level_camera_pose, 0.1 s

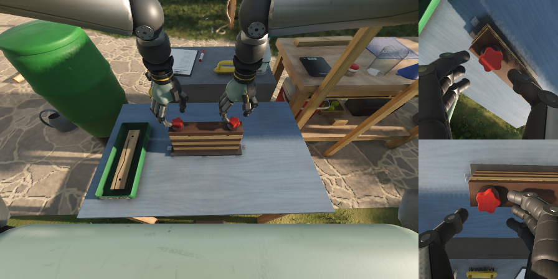R 97 414 389, -1 100 0, -99 -1 -12, 62, tips 0 -38 144, 23 35 146, 0 42 147, -23 35 146. L -128 411 384, 0 100 1, 73 0 68, 61, tips 0 38 145, 23 -34 146, 0 -41 147, -23 -34 146. Base. Head 0 56. Camera 657, 0 83 56, 100 0 0
R524603347499600500401499488062t500500500i500500500m500500500r500500500 L468603346500600501573500568061t500500500i500500500m500500500r500500500 B500500500 E500500

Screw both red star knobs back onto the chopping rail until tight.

R528595343499600500401499488070t500495500i500506501m500503500r500506501 L465594341500600500573500568069t500505500i500493501m500497500r500494500
